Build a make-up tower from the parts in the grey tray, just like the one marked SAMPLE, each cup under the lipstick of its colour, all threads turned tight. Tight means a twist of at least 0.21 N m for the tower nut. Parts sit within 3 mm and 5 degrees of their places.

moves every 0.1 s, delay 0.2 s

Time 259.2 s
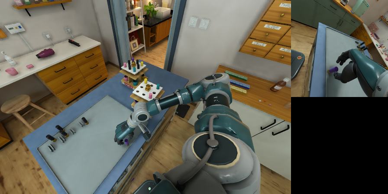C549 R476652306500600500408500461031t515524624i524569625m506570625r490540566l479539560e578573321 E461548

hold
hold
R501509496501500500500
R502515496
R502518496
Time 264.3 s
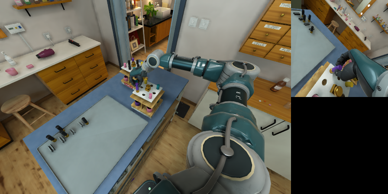C549 R490616379499600501409499541012t515533624i523558624m506561625r490543556l478542551e587559318 E461548

R501506498
R501506498
R501506498501501500500
R501506497
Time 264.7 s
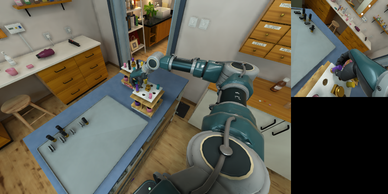C549 R490619379499600502408499540012t515533624i523558624m506561625r490543556l478542551e587559318 E461548

R502505497
R501505498
R501506498501500501500
R501507497
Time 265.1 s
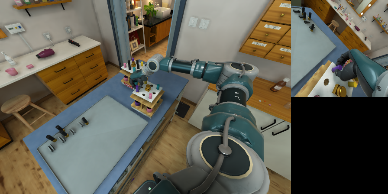C549 R490621378499600502409498541012t515533624i523558624m506561625r490543556l478542551e587560318 E461548

R502506497
R501505498
R501506498
R501506497501500500500
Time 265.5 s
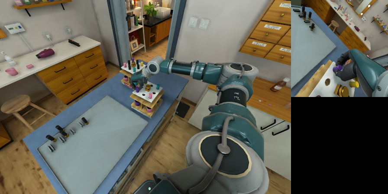C549 R490623378498600503409497541012t515533624i523558624m506561625r490543556l478542551e587560318 E461548

hold
hold
R501502498t499513496m500490496
Rt499515495i500497499
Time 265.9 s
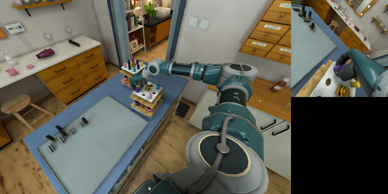C549 R490624378498600504409497540012t515533624i523558624m506561625r490543556l478542551e587560318 E461548

Rt500511497m500492497
R501501498t500503499i500499500m499498499
R501500498t500499500i500501500m499501500
Rt500498500i500502500m500501500
Rt500498500i500503500m500502500
